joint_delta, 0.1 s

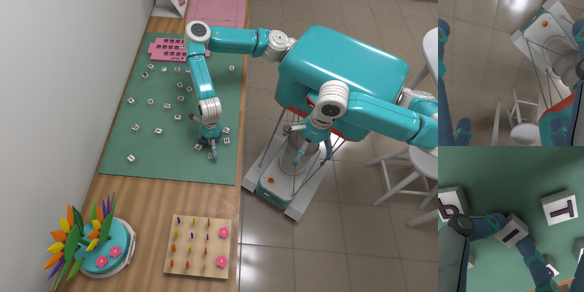R joints 90 73 -89 108 -82 75 94, 457 -305 26, 0 0 -100, -74 67 0, 18, tips 0 -16 123, 91 0 113, 0 16 123, -91 0 113. L joints 124 37 -78 83 -58 97 -16, 418 34 271, 0 0 -100, 0 -100 0, 126, tips 0 73 123, 73 0 123, 0 -73 123, -73 0 123. Torso joints 336. Base. Camera 929 49 983, -42 -28 -86, -58 82 2

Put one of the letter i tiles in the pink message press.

R515510510503516519496485t500502499i499500501m500496498r501500501 L500500500500500500500500 B500500500
